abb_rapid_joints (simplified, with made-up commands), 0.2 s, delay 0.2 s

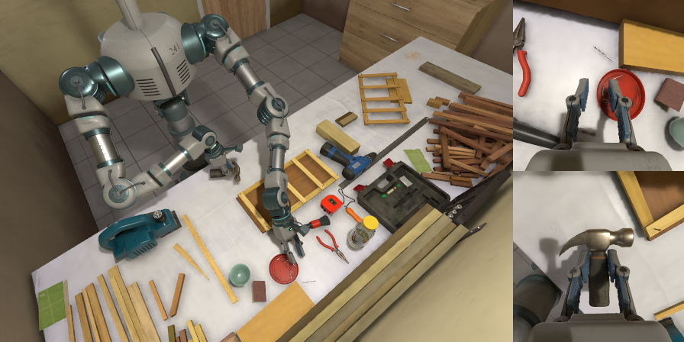R joints 56 17 -91 118 -136 86 39, 303 58 64, 15 19 -97, 87 -49 3, 27. L joints 61 11 -77 52 29 -42 -113, 728 65 45, 69 -11 -72, 5 -98 20, 30. Torso joints 381. Base. Camera 889 -136 931, -49 27 -83, 57 82 -7
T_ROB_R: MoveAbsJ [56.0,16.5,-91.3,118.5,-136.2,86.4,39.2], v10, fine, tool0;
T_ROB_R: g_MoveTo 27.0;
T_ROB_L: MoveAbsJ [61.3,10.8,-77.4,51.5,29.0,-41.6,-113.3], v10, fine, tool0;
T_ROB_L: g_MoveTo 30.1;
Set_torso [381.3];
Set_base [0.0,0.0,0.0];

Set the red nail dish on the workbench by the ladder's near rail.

T_ROB_R: MoveAbsJ [56.0,16.6,-91.3,118.6,-136.2,86.5,39.3], v10, fine, tool0;
T_ROB_R: g_MoveTo 0.0;
T_ROB_L: MoveAbsJ [61.0,9.8,-77.5,49.6,29.4,-40.3,-114.1], v40, fine, tool0;
T_ROB_L: g_MoveTo 16.5;
Set_base [0.0,0.2,0.0];
